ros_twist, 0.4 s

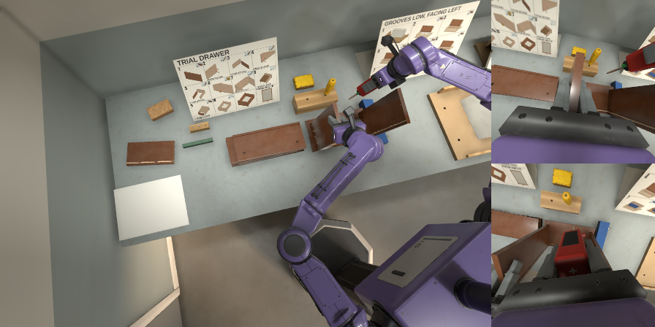R 596 -315 1178, 21 -2 -98, -7 -100 1, 46. L 583 -149 1132, 66 -30 -68, -40 -91 1, 17. Base. Camera 465 314 2008, 20 -14 -97, -61 -80 -1

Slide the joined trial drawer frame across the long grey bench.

right_twist: {linear: {x: 0.000, y: -0.001, z: 0.000}, angular: {x: 0.00, y: 0.00, z: 0.00}}
right_gripper: {position: 0.036}
left_twist: {linear: {x: -0.121, y: 0.056, z: -0.034}, angular: {x: -0.03, y: -0.06, z: 0.00}}
left_gripper: {position: 0.000}
cmd_vel: {linear: {x: 0.000, y: 0.000}, angular: {z: 0.000}}
